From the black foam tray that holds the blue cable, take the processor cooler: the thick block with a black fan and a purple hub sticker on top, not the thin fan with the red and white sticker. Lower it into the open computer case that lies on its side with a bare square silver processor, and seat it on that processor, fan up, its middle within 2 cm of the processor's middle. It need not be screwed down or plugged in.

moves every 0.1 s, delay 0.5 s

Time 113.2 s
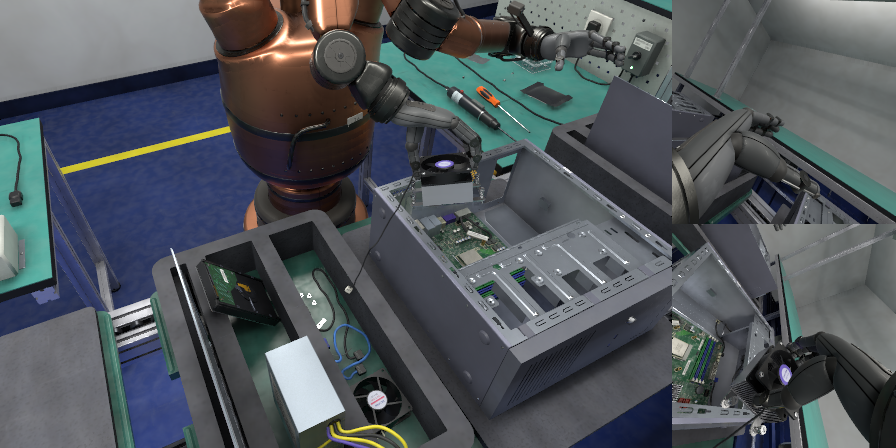C545 R543609392531590470595469505064t515501605i517578605m503578605r489578602e490518450 L611595450495500400405531505081t513510603i518411604m503411605r489410602e536581453

R516545507508487508500
R515546506507488507500
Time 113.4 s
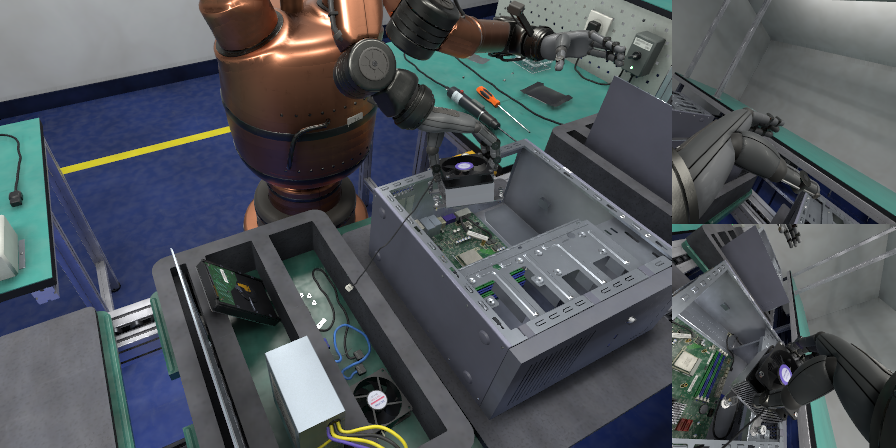C545 R551614397530593477595474517064t515501605i517578605m503578605r489578602e494523449 L611595450495500400405531505081t513510603i518411604m503411605r489410602e536581453

R510544505505492505500
R506539503503495503500
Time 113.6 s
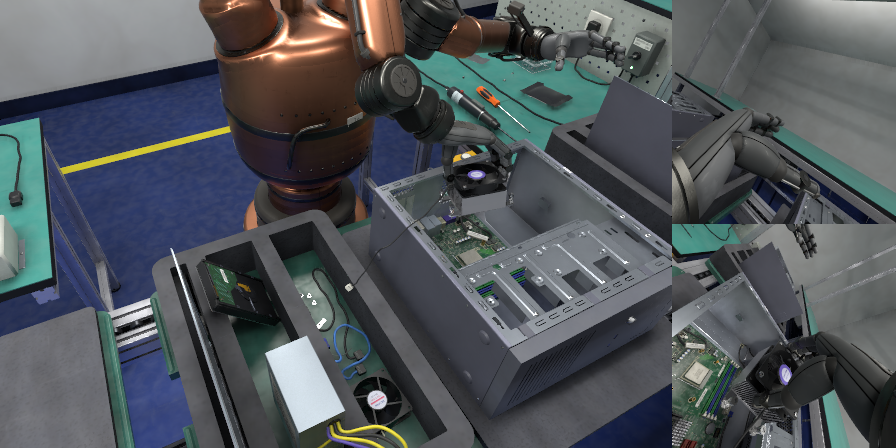C545 R557622400527595484594478527064t515501605i517578605m503578605r489578602e498531447 L611595450495500400405531505081t513510603i518411604m503411605r489410602e536581453

R503529502
R501521501
